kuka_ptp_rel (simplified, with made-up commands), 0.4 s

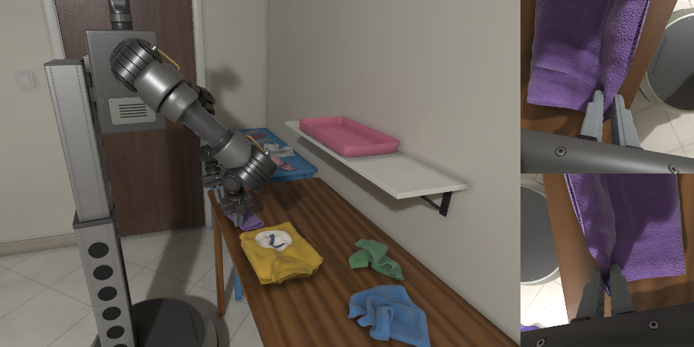R joints 45 24 -93 97 -54 -44 51, 370 -93 34, 12 18 -98, 99 5 13, 9. L joints 56 25 -113 102 -42 -41 64, 360 120 33, 14 -17 -98, -99 -4 -13, 10. Torso joints 898. Base. Camera 27 -1169 699, 35 86 -38, 93 -37 1

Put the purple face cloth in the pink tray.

R: PTP_REL {A1 4.13, A2 0.23, A3 2.85, A4 5.96, A5 -10.07, A6 0.49, A7 9.40}
R: GRIP(6.6)
L: PTP_REL {A1 4.69, A2 0.66, A3 2.68, A4 6.13, A5 -8.53, A6 0.40, A7 7.88}
L: GRIP(7.7)
